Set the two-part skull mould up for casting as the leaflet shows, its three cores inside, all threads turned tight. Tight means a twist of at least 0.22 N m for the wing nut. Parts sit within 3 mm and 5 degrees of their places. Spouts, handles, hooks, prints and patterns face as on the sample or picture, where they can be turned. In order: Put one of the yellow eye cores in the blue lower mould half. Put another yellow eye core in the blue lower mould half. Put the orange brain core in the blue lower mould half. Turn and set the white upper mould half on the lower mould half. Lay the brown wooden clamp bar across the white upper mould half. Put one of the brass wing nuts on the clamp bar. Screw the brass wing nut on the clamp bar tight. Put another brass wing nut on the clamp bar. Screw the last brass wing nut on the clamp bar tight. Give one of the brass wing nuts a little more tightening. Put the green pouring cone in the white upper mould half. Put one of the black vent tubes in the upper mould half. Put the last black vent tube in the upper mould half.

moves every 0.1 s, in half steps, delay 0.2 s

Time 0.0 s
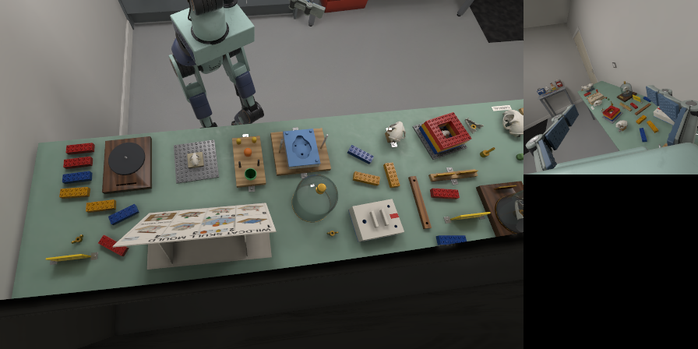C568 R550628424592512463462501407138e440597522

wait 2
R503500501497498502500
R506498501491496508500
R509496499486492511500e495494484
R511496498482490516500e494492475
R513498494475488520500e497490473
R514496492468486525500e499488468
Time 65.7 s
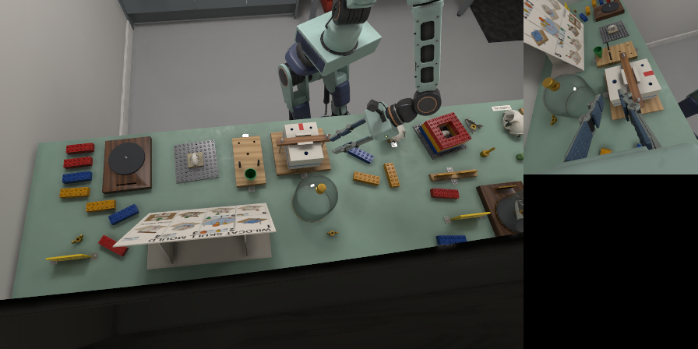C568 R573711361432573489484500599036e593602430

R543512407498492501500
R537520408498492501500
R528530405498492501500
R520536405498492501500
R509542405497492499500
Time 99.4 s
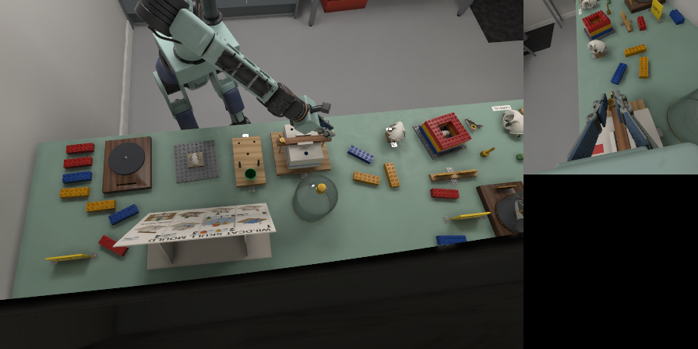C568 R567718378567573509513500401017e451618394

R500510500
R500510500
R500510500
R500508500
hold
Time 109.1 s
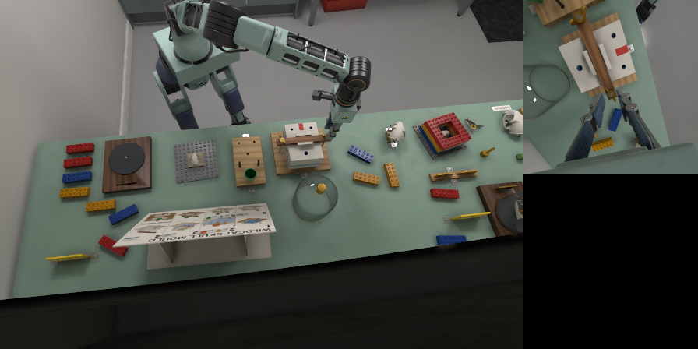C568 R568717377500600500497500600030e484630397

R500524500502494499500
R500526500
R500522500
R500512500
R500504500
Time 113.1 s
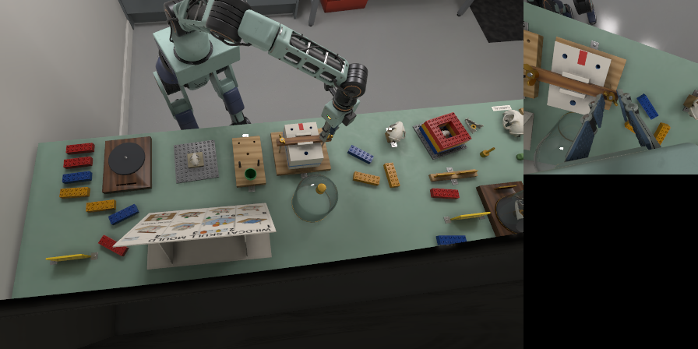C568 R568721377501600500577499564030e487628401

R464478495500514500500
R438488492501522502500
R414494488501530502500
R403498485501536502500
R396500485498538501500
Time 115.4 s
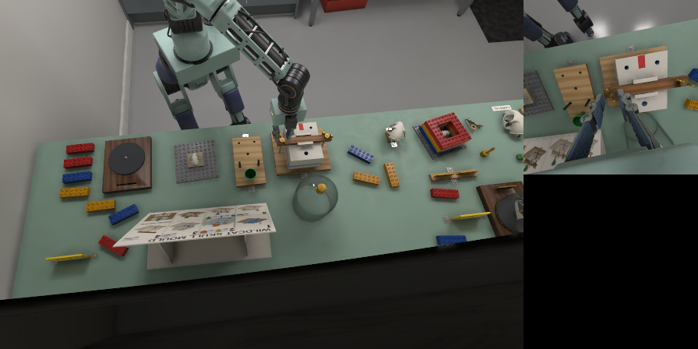C568 R527719372500600500597500523030e460607409

R500512500
hold
R500500500
R500500500500500500485
hold
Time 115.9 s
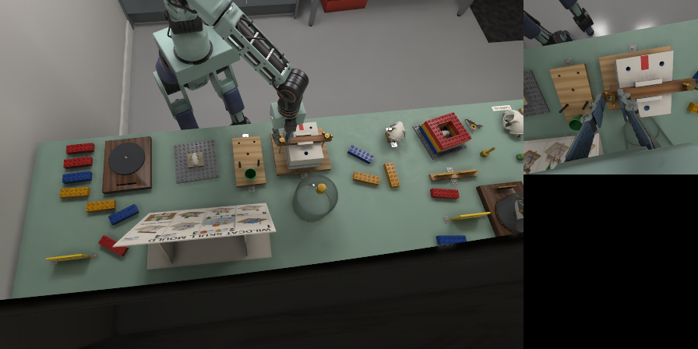C568 R527723372500600500597500524030e461609407

hold
hold
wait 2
R500500500500524500500
R500500500500546500500
R500500500498556501500
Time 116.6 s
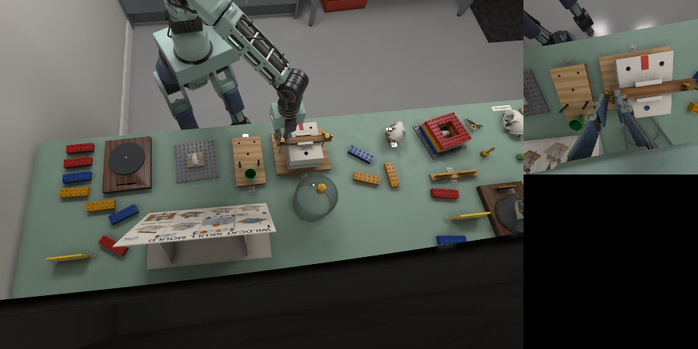C568 R527723372500600500597500524017e461609407

R500500500500556500500
R500500500500556500500
R500500500500556500500
R500500500500556500500e508496509
R500500500500554500500
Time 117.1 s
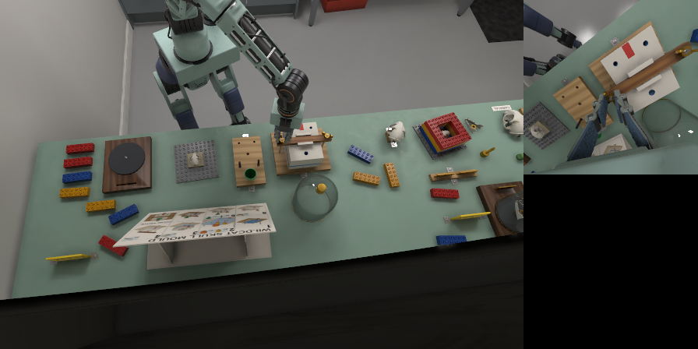C568 R527723372500600500597500476017e464607411

R500500500500542500500
R500500500499526503500
R500500500500496500500
hold
hold
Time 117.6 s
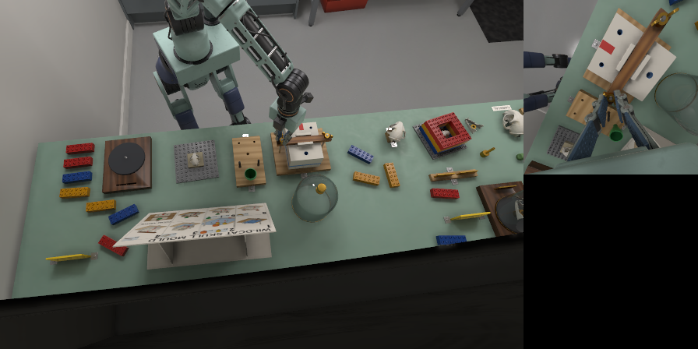C568 R527723372500600500580500440018e466606413

hold
hold
R500500500500502500513
hold
R500500500500500500500
hold
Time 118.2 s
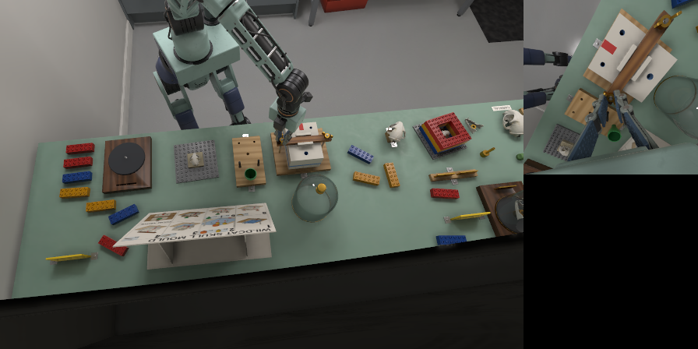C568 R527723372500600500583500444018e466606413

hold
hold
R500488500
R500472500500500500528
R496462498502502499500
R493458493503506498500
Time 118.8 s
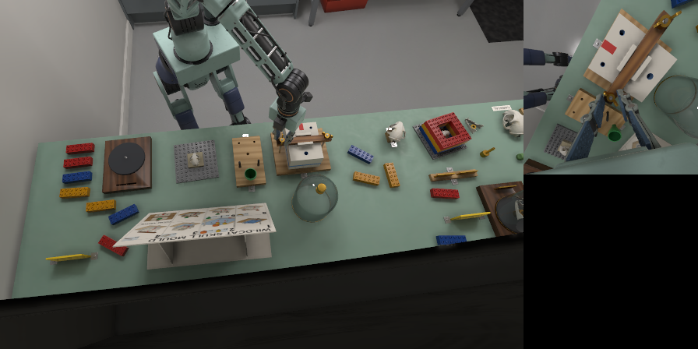C568 R527722372500600500583500444030e465606413

R486464485508516495500
R481472481512522490500
R475484475514526489500
R471492473513530487500
R471502473515530486500
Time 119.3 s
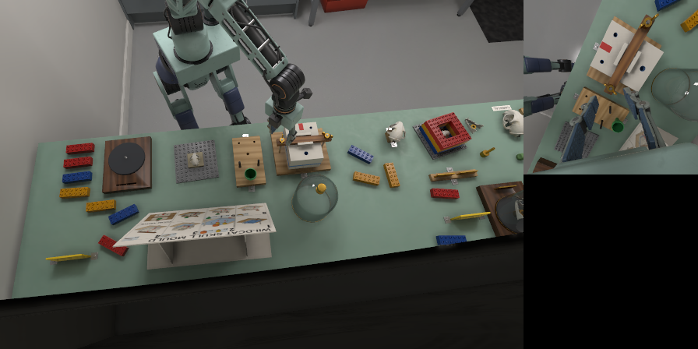C568 R524713369505600505577500436058e460603415

R470506471514530484500
R472510470513530483500
R473514472511530484500
R472518475511530484500e461508482
R475520475510530482500e456510483
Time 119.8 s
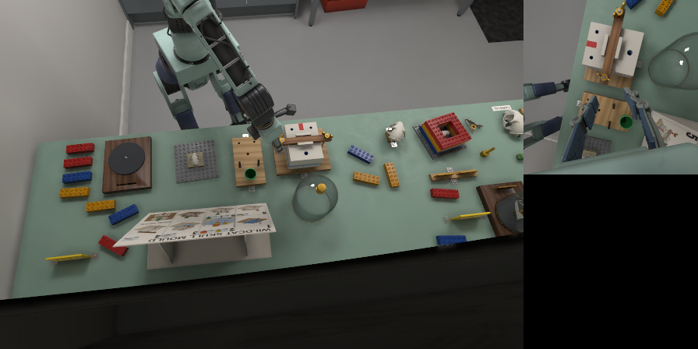C568 R517713362522597514556500417058e452604411

R475520475507530481500
R475522475507530481500
R476524477507530481500
R476524477504530481500
R478524476503530479500
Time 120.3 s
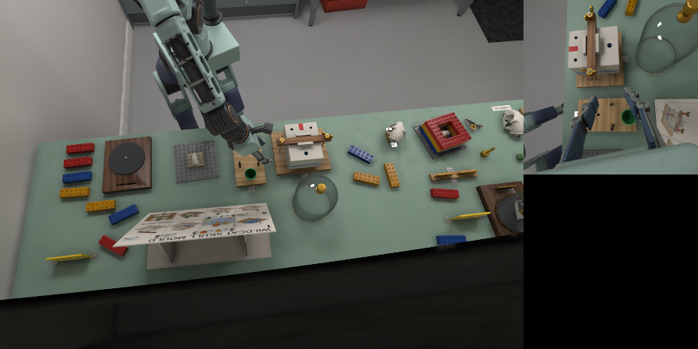C568 R510718355542590513530500405058e441607407

R478526476502530480500
R478526476502530480500
R477526479500528481500
R478524481499526484500
R481520481499520487500
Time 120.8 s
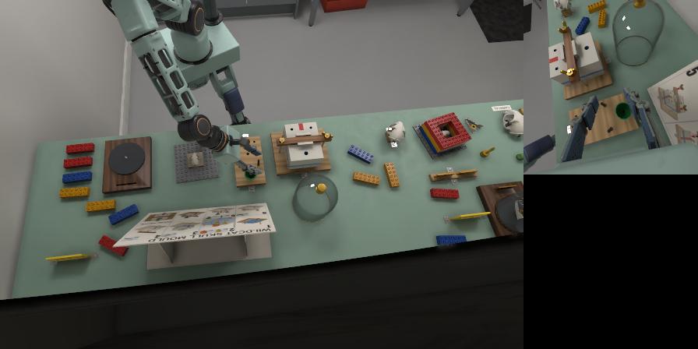C568 R504725349560580502503500400058e428611403

R485518483499514491500
R488516489500506496500
R494510494499502498500
hold
hold
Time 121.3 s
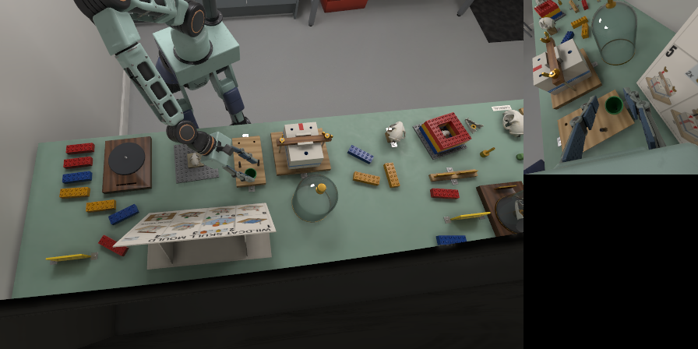C568 R499731345567573491487500401058e416617401

hold
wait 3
R503508501
R504518502
R504528502502498499500
R501530502
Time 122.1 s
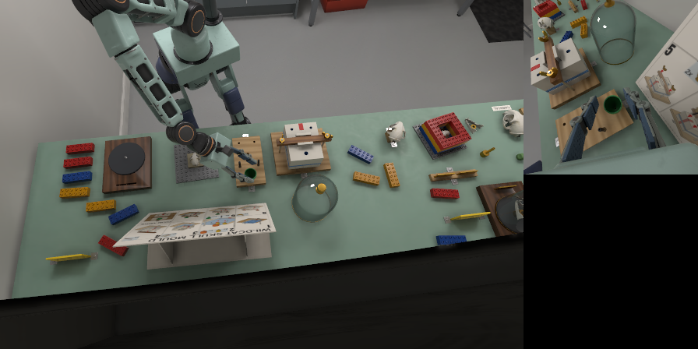C568 R499732344567573491487500401058e416618400

R500526500500500500500
R501520502
hold
hold
hold
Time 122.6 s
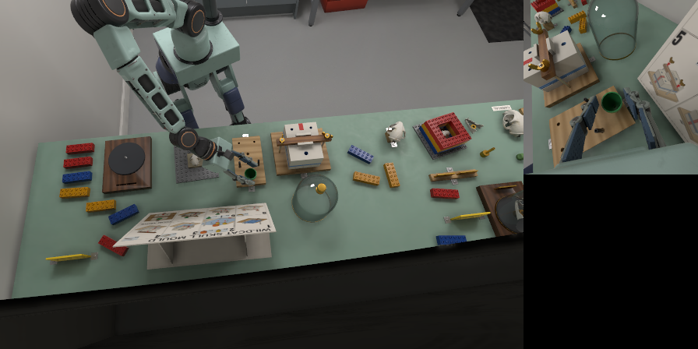C568 R499738345568573492487500401058e414623396

R498500501500500500481
hold
hold
hold
hold
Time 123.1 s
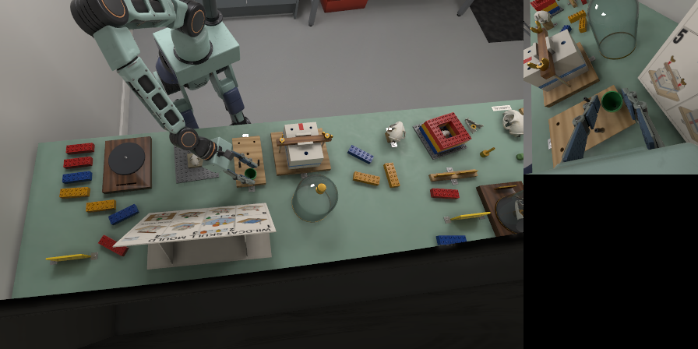C568 R499739345568573492487500401046e414623396

hold
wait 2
R499488498e499494506
R502474499e501482513
R511456503e514468522
R525442506e525460529
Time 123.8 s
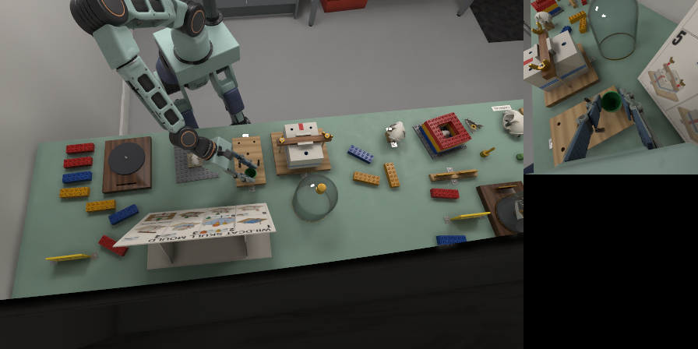C568 R499737345568573492487500401041e414623396

R547438511e539458528
R570438518e549458526
R584446525e553464524
R588452527e555472520
R592462530500500500500e555476515
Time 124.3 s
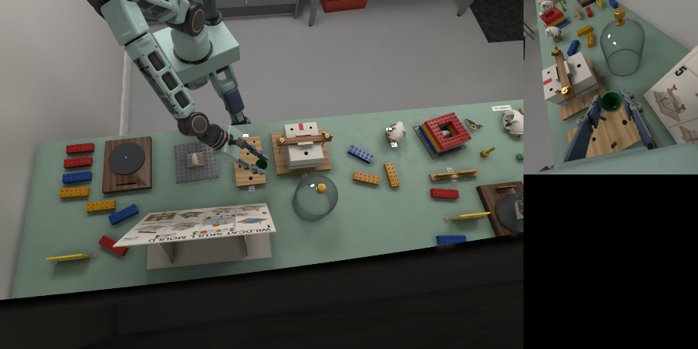C568 R511722348568573491487500401041e422612403

R593468531e554482511
R593476536e552488508
R591482535500500500500e553492505
R577494532e546498502
R560502528e535502499
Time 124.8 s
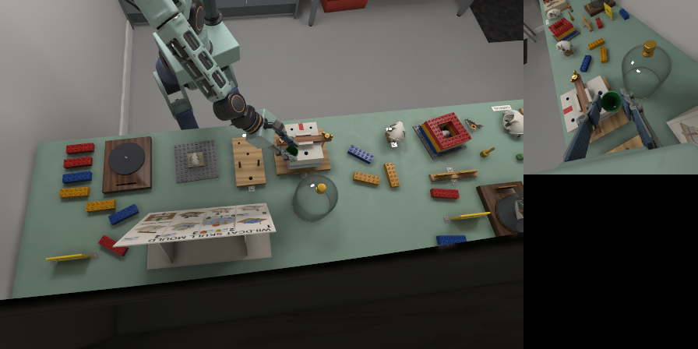C568 R536713356567573492487500401041e437606407

R539506521e521504496
R523506514500500500500e510504494
R509504506
hold
hold
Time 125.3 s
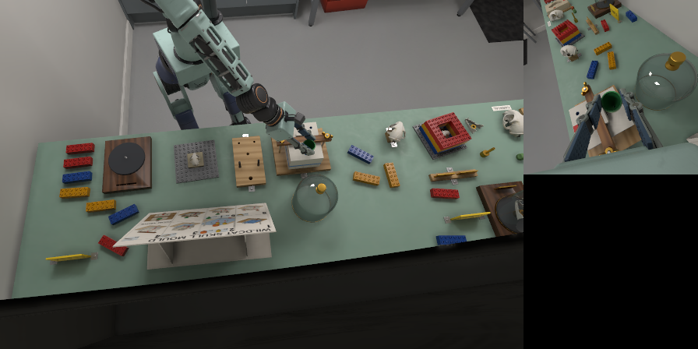C568 R548714362567574491487500401041e446607407

hold
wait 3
R501508502
R502514503499502498500
R504518502
R500516500
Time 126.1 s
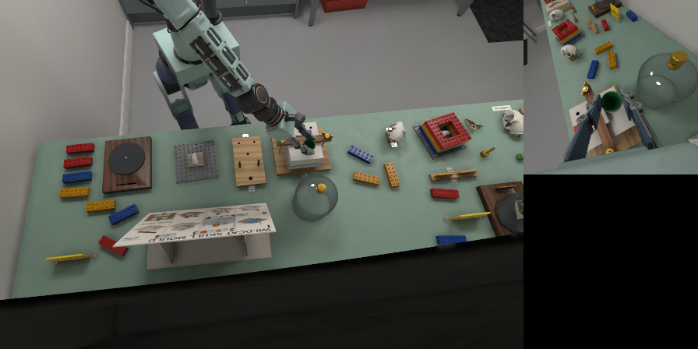C568 R549715362567574491487500401041e446607406

R500514500
R500516500
R500514500
R500512500
hold
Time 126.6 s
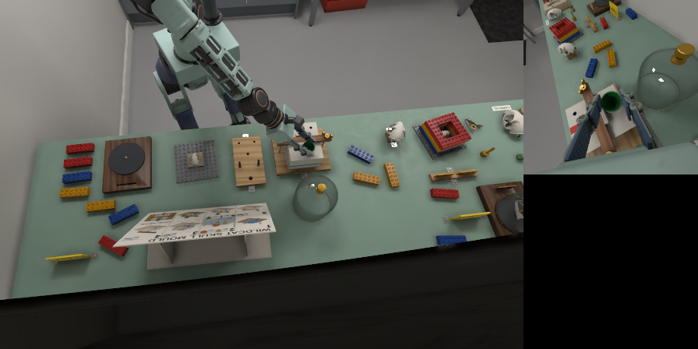C568 R549719363568573491486500401041e445610402

hold
R500500500
hold
hold
hold
R500500500500500500512
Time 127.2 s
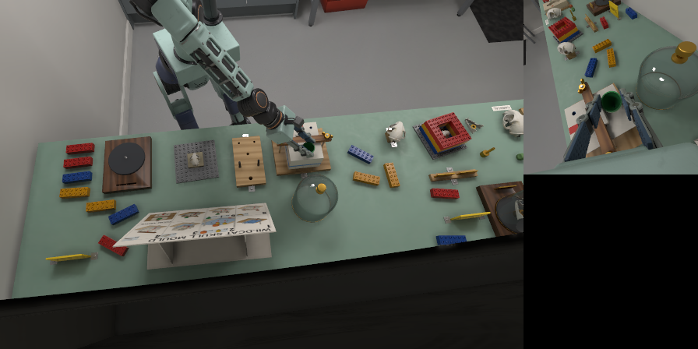C568 R549720362568573491486500401041e444611401

hold
hold
hold
hold
hold
